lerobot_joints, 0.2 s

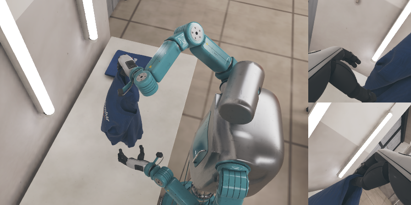R joints 133 5 -110 85 73 -115 117, 499 -129 828, 35 -37 -86, 46 -74 50, 0, tips 15 38 125, 21 50 126, 4 47 125. L joints -5 16 -26 120 3 -35 86, 429 48 463, 39 -84 -38, -91 -42 0, 83, tips 15 2 124, 21 -96 125, 4 -96 125. Torso joints 660. Base. Camera 270 615 1726, 6 -56 -83, -98 -17 4
{"right_j1.pos": 132.5, "right_j2.pos": 5.5, "right_j3.pos": -109.7, "right_j4.pos": 85.0, "right_j5.pos": 73.4, "right_j6.pos": -115.5, "right_j7.pos": 116.6, "right_grip.pos": 0, "right_thumb_x.pos": 15.3, "right_thumb_y.pos": 37.9, "right_thumb_z.pos": 125.0, "right_index_x.pos": 21.3, "right_index_y.pos": 50.1, "right_index_z.pos": 125.6, "right_middle_x.pos": 3.9, "right_middle_y.pos": 46.6, "right_middle_z.pos": 124.8, "left_j1.pos": -5.0, "left_j2.pos": 16.2, "left_j3.pos": -26.1, "left_j4.pos": 119.6, "left_j5.pos": 3.1, "left_j6.pos": -35.1, "left_j7.pos": 85.9, "left_grip.pos": 86, "left_thumb_x.pos": 15.3, "left_thumb_y.pos": 2.0, "left_thumb_z.pos": 124.4, "left_index_x.pos": 20.7, "left_index_y.pos": -95.8, "left_index_z.pos": 125.4, "left_middle_x.pos": 3.8, "left_middle_y.pos": -95.7, "left_middle_z.pos": 125.4, "t1.pos": 660.0, "forward.pos": 0.0, "left.pos": 0.0, "turn_left.pos": 0.0}

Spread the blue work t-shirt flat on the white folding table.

{"right_j1.pos": 132.6, "right_j2.pos": 5.4, "right_j3.pos": -109.7, "right_j4.pos": 84.9, "right_j5.pos": 73.4, "right_j6.pos": -115.5, "right_j7.pos": 116.6, "right_grip.pos": 0, "right_thumb_x.pos": 20.2, "right_thumb_y.pos": 77.8, "right_thumb_z.pos": 102.5, "right_index_x.pos": 17.8, "right_index_y.pos": 22.4, "right_index_z.pos": 110.3, "right_middle_x.pos": 5.5, "right_middle_y.pos": 33.8, "right_middle_z.pos": 117.5, "left_j1.pos": -5.1, "left_j2.pos": 16.3, "left_j3.pos": -26.1, "left_j4.pos": 119.6, "left_j5.pos": 3.1, "left_j6.pos": -35.1, "left_j7.pos": 85.9, "left_grip.pos": 87, "left_thumb_x.pos": 15.3, "left_thumb_y.pos": 2.0, "left_thumb_z.pos": 124.4, "left_index_x.pos": 20.7, "left_index_y.pos": -95.9, "left_index_z.pos": 125.4, "left_middle_x.pos": 4.1, "left_middle_y.pos": -95.9, "left_middle_z.pos": 125.9, "t1.pos": 660.0, "forward.pos": 0.0, "left.pos": 0.0, "turn_left.pos": 0.0}
